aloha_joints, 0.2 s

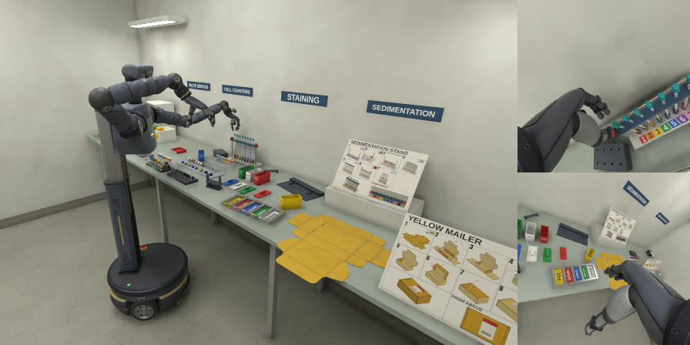R joints 9 120 21 118 109 -69 37, 425 -331 496, 0 0 -100, 100 0 0, 96, tips 15 -12 123, 21 106 124, 4 106 125, -13 107 122, -28 104 102. L joints 58 48 -25 66 30 -85 32, 642 556 273, -3 2 -100, -77 -63 1, 22, tips 15 -29 124, 24 -66 126, 6 -65 125, -9 -40 66, -21 -39 59. Torso joints 777. Base. Camera 512 -1730 777, 13 92 -36, 99 -14 2
[1.019, 0.846, -0.440, 1.148, 0.525, -1.479, 0.553, 0.23, 0.015, -0.029, 0.124, 0.024, -0.066, 0.126, 0.006, -0.065, 0.125, -0.009, -0.040, 0.066, -0.021, -0.039, 0.059, 0.155, 2.091, 0.361, 2.063, 1.904, -1.203, 0.644, 1.00, 0.015, -0.012, 0.123, 0.021, 0.106, 0.124, 0.004, 0.106, 0.125, -0.013, 0.107, 0.122, -0.028, 0.104, 0.102, 0.777, 0.000, 0.000, 0.000]

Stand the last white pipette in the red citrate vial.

[1.010, 0.865, -0.429, 1.160, 0.538, -1.482, 0.544, 0.29, 0.015, -0.025, 0.124, 0.024, -0.070, 0.126, 0.006, -0.069, 0.125, -0.010, -0.040, 0.066, -0.022, -0.039, 0.059, 0.156, 2.091, 0.361, 2.064, 1.905, -1.204, 0.645, 1.00, 0.015, -0.012, 0.123, 0.021, 0.106, 0.124, 0.004, 0.106, 0.125, -0.013, 0.107, 0.122, -0.028, 0.104, 0.102, 0.777, 0.000, 0.000, 0.000]
